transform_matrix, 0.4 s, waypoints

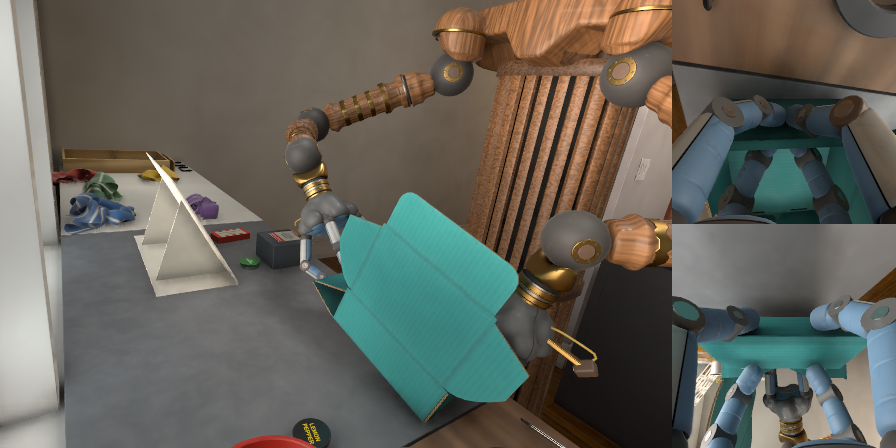R 595 34 995, -11 64 -76, -80 39 45, 72, tips 0 -44 178, 46 0 178, 0 47 179, -47 0 179. L 545 304 919, 17 -27 -95, 54 83 -15, 9, tips 0 15 177, 13 3 176, -1 -14 176, -14 -2 177. Base. Camera 1061 598 1323, -57 -77 -29, -82 56 11
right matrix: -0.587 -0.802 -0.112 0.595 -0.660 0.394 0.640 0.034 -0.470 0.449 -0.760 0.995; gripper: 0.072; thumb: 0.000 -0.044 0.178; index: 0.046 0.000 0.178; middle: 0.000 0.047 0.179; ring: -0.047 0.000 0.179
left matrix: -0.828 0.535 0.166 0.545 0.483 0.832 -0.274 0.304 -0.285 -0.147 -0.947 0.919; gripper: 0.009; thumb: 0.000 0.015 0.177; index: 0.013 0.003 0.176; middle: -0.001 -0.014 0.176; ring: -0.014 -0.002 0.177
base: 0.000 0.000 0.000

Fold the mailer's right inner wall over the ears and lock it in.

right matrix: -0.589 -0.800 -0.115 0.595 -0.633 0.368 0.681 0.037 -0.502 0.474 -0.723 0.999; gripper: 0.071; thumb: 0.000 -0.045 0.177; index: 0.046 0.000 0.179; middle: -0.001 0.047 0.179; ring: -0.046 0.000 0.179
left matrix: -0.828 0.537 0.164 0.545 0.485 0.831 -0.271 0.304 -0.282 -0.145 -0.948 0.919; gripper: 0.000; thumb: -0.005 -0.009 0.160; index: -0.017 -0.018 0.152; middle: 0.018 0.018 0.150; ring: 0.019 0.018 0.150
